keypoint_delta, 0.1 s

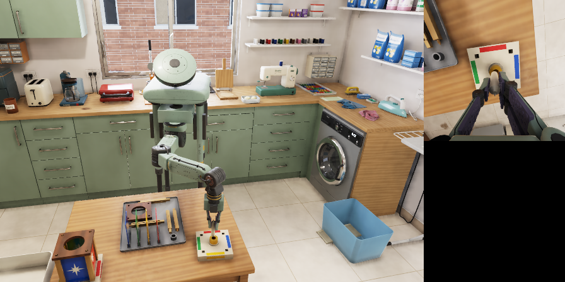R 24 917 1051, 0 100 0, 100 0 -3, 16. Base. Camera 1803, 1 43 90, 100 -2 0

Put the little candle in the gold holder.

R504505499505500499496500499
